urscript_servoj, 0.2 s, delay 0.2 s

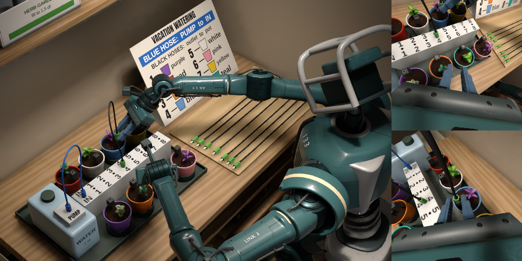R joints 80 -2 -68 35 -97 51 -26, 705 72 127, 44 57 -69, 81 -59 2, 22. L joints 89 67 -86 111 -82 54 -11, 500 205 167, 39 -52 -76, -80 -61 1, 22. Torso joints 373. Base. Camera -139 1213 1488, 33 -64 -69, -89 -46 1
servoj([1.3885, -0.0348, -1.1842, 0.6102, -1.6967, 0.8817, -0.4507]) # right
rq_move(205) # right
servoj([1.5607, 1.1676, -1.5010, 1.9343, -1.4239, 0.9376, -0.1891]) # left
rq_move(205) # left
set_torso([0.373])
set_base([0.000, 0.000, 0.0000])

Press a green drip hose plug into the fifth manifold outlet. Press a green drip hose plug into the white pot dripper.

servoj([1.3971, 0.0078, -1.1931, 0.6852, -1.7053, 0.9086, -0.4009]) # right
servoj([1.5667, 1.1509, -1.5007, 1.9246, -1.4184, 0.9610, -0.1981]) # left
